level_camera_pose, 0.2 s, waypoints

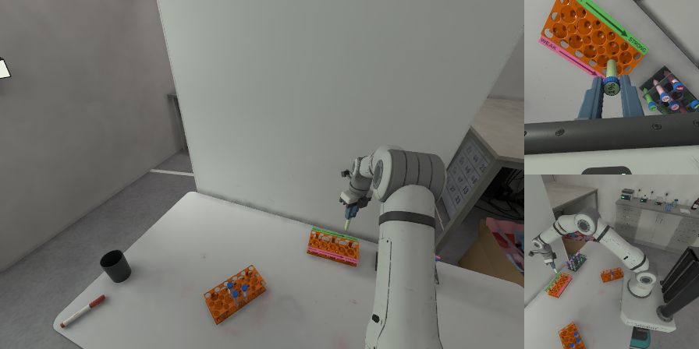R 353 646 642, 1 100 0, 92 -1 38, 19. Base. Camera 872, 0 57 82, 100 0 0
R588661411501600500592499538019 B500500500

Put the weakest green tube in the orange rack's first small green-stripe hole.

R575662418500600501592500539014
